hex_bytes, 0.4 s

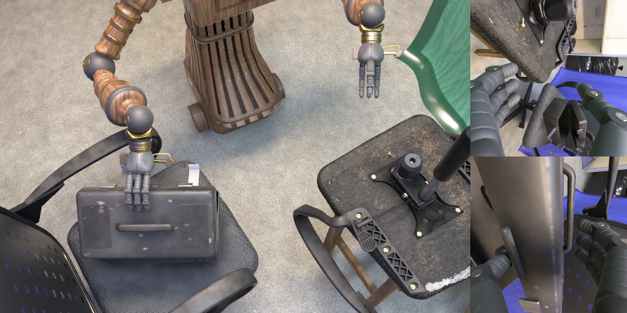R -325 1267 512, -6 71 -70, 0 -71 -71, 76, tips 0 -48 145, 23 45 147, 0 46 147, -23 45 146. L 355 1256 848, -4 51 -86, -21 -85 -49, 79, tips 0 49 145, 23 -48 146, 0 -48 147, -23 -48 147. Camera 2043, -4 89 45, 100 5 0

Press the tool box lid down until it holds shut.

85A4C77ED7237F97FF6828008008008008008008008008008008008008037FA7EF8008018005DA800800800800800800800800800800800800
